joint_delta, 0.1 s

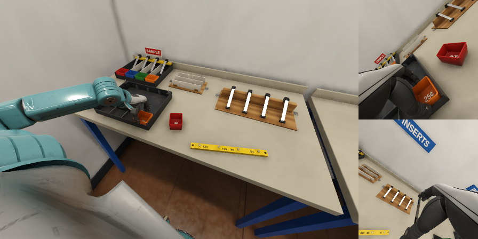R joints 128 -6 -54 54 60 -114 51, 511 12 487, 0 -1 -100, 100 0 0, 96, tips 15 -12 123, 21 106 124, 4 106 125. L joints -35 72 33 128 46 -62 48, 399 439 50, 0 0 -100, -97 -24 0, 54, tips 15 -10 124, 21 -79 126, 4 -80 125. Torso joints 291. Base. Camera 139 47 487, 56 40 -72, 58 -81 0

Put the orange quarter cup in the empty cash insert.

R500500500499500500500500 L501502500499503498500501t500501500i500499500m500499500
